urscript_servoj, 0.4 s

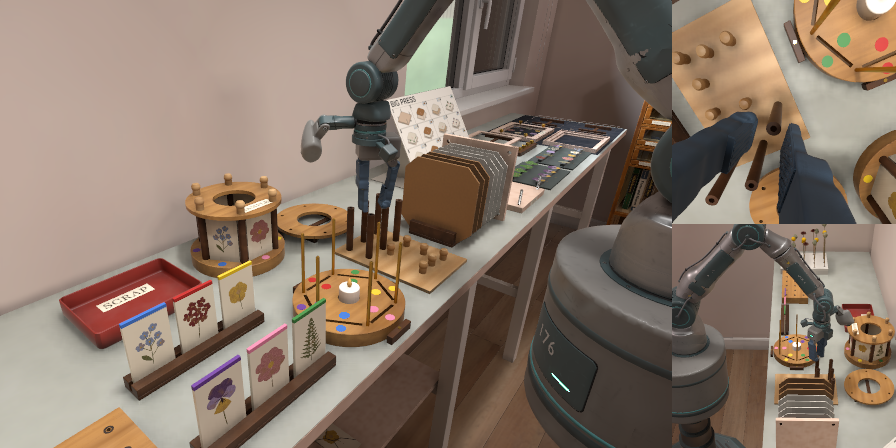R joints 44 35 108 0 37 40, 408 -365 137, 0 0 -100, 99 10 0, 27. Torso joints 225. Base. Camera 530 488 496, -6 -90 -43, -100 6 2
servoj([0.7673, 0.6071, 1.8860, -0.0038, 0.6471, 0.7016])
rq_move(179)
set_torso([0.225])
set_base([0.000, 0.000, 0.0000])

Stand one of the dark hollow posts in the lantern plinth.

servoj([0.7669, 0.6217, 1.8906, -0.0029, 0.6249, 0.7035])
set_base([0.000, 0.000, -0.0002])
